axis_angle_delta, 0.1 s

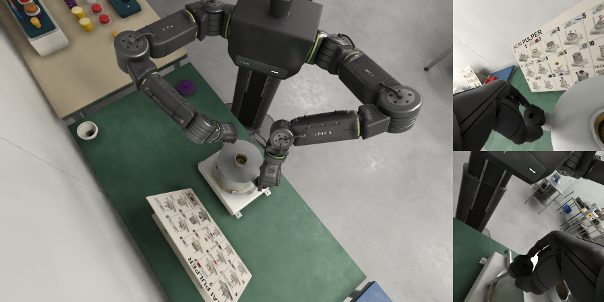R 408 -45 1024, 0 0 -100, -66 75 0, 18, tips 12 18 104, 14 60 105, 6 36 55, -8 33 49, -18 33 45. L 524 114 1025, 0 0 -100, -99 -11 0, 20, tips 13 -16 104, 12 -61 105, 6 -36 54, -8 -33 49, -18 -33 45. Base. Camera 775 11 1844, -36 -4 -93, -30 95 7

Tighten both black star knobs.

right position: -0.1 0.0 -0.1; rotation: 0.00 0.01 -1.00 10.0; gripper: 0.3; thumb: 0.5 3.1 -1.1; index: 0.3 -2.9 -1.1; middle: 0.0 0.1 -0.1; ring: 0.0 0.1 -0.1; little: 0.0 0.1 -0.1
left position: 0.0 0.0 0.0; rotation: 0.00 0.01 -1.00 10.0; gripper: 0.5; thumb: 0.2 -1.5 -0.3; index: 0.2 1.3 -0.3; middle: 0.0 -0.1 -0.1; ring: 0.0 -0.1 -0.1; little: 0.0 -0.1 -0.1
